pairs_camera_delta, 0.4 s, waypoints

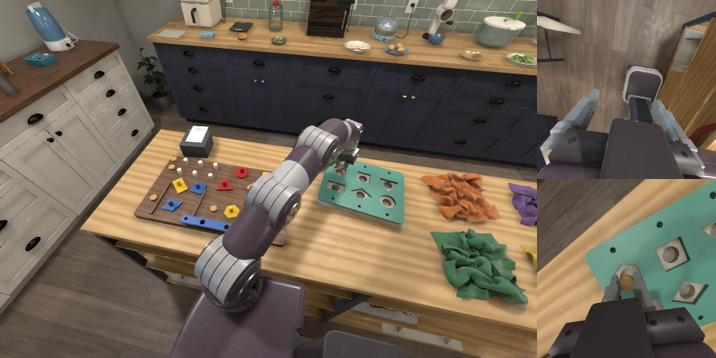R 308 -61 909, 18 43 88, 78 48 -39, 25. L -416 528 299, 0 62 78, 21 -76 61, 94. Base. Head -78 51. Camera 749, 0 -62 -78

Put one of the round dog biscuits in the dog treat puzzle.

R: position x=+0 y=+13 z=+17 rotation rx=+0.2 ry=-0.3 rz=-0.4 grip=-3 | L: position x=-1 y=+0 z=+0 rotation rx=+0.0 ry=+0.0 rz=+0.0 | base forward=+0 left=+0 turn_left=+0.1
